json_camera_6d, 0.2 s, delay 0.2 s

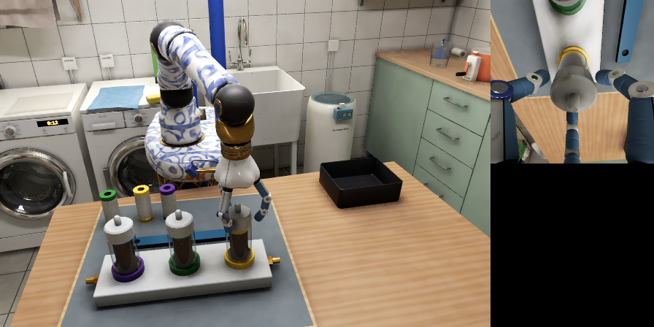R -15 113 802, 2 88 47, 46 -42 78, 67, tips 0 -41 146, 36 22 147, -36 21 147. Base. Camera 1507, -2 -88 -47
{"arm": {"position": [-0.015, 0.113, 0.802], "rotation": [-0.888, -0.197, 0.415, 0.459, -0.422, 0.782], "gripper": 0.067, "thumb": [0.000, -0.041, 0.146], "index": [0.036, 0.022, 0.147], "middle": [-0.036, 0.021, 0.147]}, "base": [0.000, 0.000, 0.000]}

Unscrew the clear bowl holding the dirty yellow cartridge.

{"arm": {"position": [-0.015, 0.112, 0.804], "rotation": [-0.181, -0.457, 0.871, 0.983, -0.098, 0.153], "gripper": 0.067, "thumb": [0.000, -0.041, 0.147], "index": [0.036, 0.021, 0.146], "middle": [-0.036, 0.021, 0.147]}, "base": [0.000, 0.000, 0.000]}
